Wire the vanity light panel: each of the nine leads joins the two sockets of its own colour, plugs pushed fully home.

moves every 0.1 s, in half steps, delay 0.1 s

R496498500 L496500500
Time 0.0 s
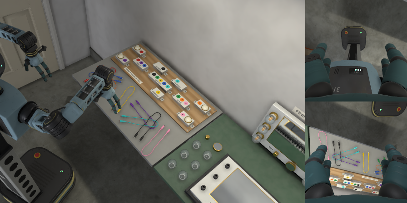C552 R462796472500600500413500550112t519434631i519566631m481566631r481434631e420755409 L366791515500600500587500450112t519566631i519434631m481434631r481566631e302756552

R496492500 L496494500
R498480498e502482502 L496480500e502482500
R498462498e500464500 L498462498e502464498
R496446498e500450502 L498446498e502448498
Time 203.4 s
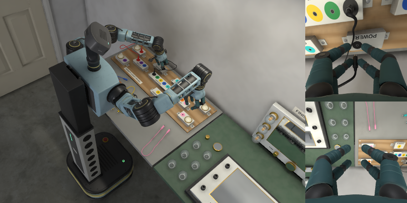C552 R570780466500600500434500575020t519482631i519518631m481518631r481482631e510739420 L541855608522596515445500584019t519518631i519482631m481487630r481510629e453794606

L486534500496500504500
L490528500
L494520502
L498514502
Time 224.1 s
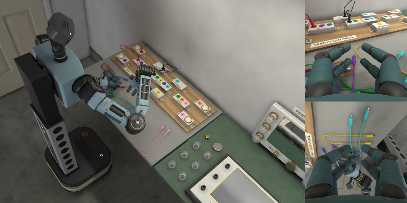C552 R492834527469594514457500410020t519482631i519518631m481518631r481482631e499807448 L468859565590531531533500406020t519518631i519482631m481482631r481517631e345849569

L524528514496500508500
L530536518496498512500i500499500
L528542518496498512500
L524540514
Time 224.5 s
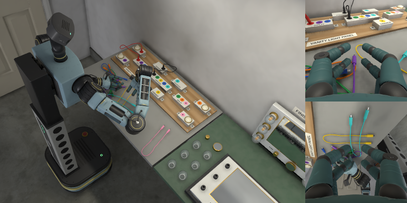C552 R492834527469594514457500410020t519482631i519518631m481518631r481482631e499807448 L472864567588536531534500406022t519519631i519481631m481481631r481519631e351851570

L514532508498500506500
L506522504
L502512502
hold
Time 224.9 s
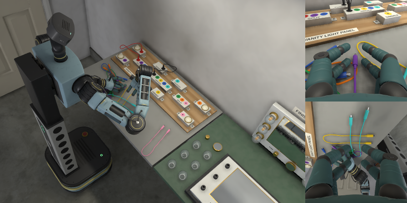C552 R492834527469594514457500410020t519482631i519518631m481518631r481482631e499807448 L475870568586540531534500406022t519519631i519481631m481481631r481519631e353851570

hold
hold
Lm500513497r500486497
Lm500517494r500483494
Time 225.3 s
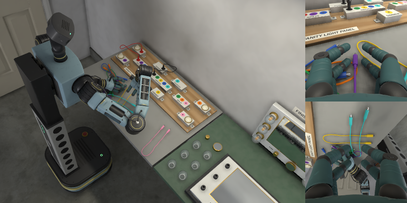C552 R492834527469594514457500410020t519482631i519518631m481518631r481482631e499807448 L475870568586540531534500406022t519519631i519481631m481481631r481517631e354851569

L498500500r500483494
Lm500517493r500483492
Lm500517492r500483491
hold
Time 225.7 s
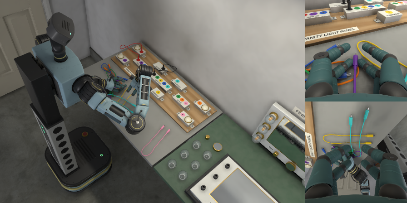C552 R492834527469594514457500410020t519482631i519518631m481518631r481482631e499807448 L475870568586540531534500406022t519519631i519481631m481487629r481510629e354851570

Lr500484492
Lr500485492
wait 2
R490508504t500495500i500504500m500504500r500496500 L494490500500500498500e498498510
R482520508 L492480500
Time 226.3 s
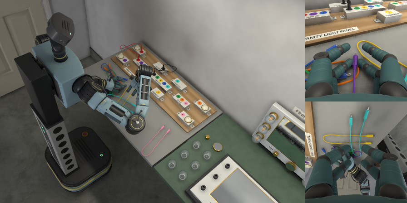C552 R492834527469594514457500410020t519482631i519518631m481518631r481482631e499807448 L475870568586540531534500406022t519519631i519481631m481486629r481509629e354851570

R468542516i500504500m500504500r500496500 L488464500500502496500
R456562522502500502500 L486454500502502496500
R444580529 L484446500502502494500
R436590533502500502500 L484444500502502494500
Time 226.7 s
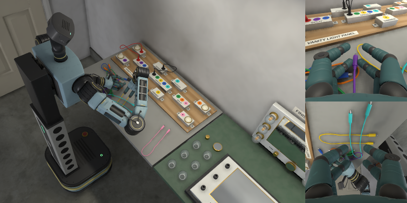C552 R486844531468594515457500410029t519477631i519522631m481522631r481477631e498811449 L473863568587538531533500406022t519519631i519481631m481487629r481510629e352851571

R434592533502500502500 L482444500502502494500
R438588533502500502500 L482446500e492498514
R446574527502502502500 L486454500502502496500e494498514
R456560520502502502500 L490466500
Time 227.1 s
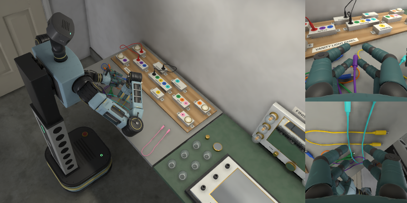C552 R477858536467593515457499410029t519477631i519523631m481523631r481477631e495817452 L471855568589536530532500405022t519519631i519481631m481487629r481510629e350850572

R470542514 L494480500
R480528510 L496490500500500498500
hold
hold
